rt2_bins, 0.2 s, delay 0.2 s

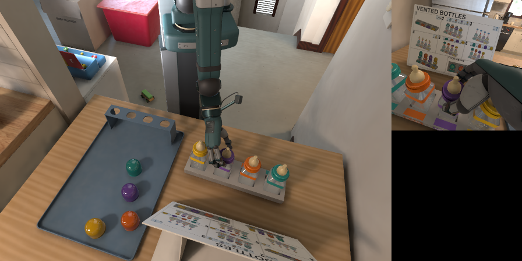R 611 51 130, 29 44 -85, 84 -55 0, 58, tips 14 10 125, 21 83 126, 4 83 125. Base. Camera 1000 -118 812, -59 10 -80, 14 99 2

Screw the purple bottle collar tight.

0 128 128 128 80 144 192 101 128 128 128 128 128 128 128 128 128 128 128 128
